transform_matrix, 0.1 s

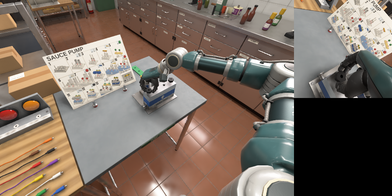R 558 -230 990, -1 2 -100, 72 69 1, 25, tips 14 27 124, 24 67 126, 6 67 125, -10 40 65, -21 39 59. Base. Head -23 49. Camera 125 -36 1471, 61 -26 -75, -39 -92 0
matrix: -0.691 0.723 -0.008 0.558 0.723 0.691 0.016 -0.230 0.017 0.006 -1.000 0.990; gripper: 0.025; thumb: 0.014 0.027 0.124; index: 0.024 0.067 0.126; middle: 0.006 0.067 0.125; ring: -0.010 0.040 0.065; little: -0.021 0.039 0.059
base: 0.000 0.000 0.000
head: -0.401 0.850

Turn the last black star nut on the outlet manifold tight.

matrix: -0.418 0.908 -0.007 0.558 0.908 0.418 0.011 -0.231 0.014 -0.002 -1.000 0.990; gripper: 0.009; thumb: 0.016 0.044 0.120; index: 0.022 0.058 0.123; middle: 0.006 0.061 0.123; ring: -0.010 0.040 0.063; little: -0.020 0.039 0.056
head: -0.401 0.849
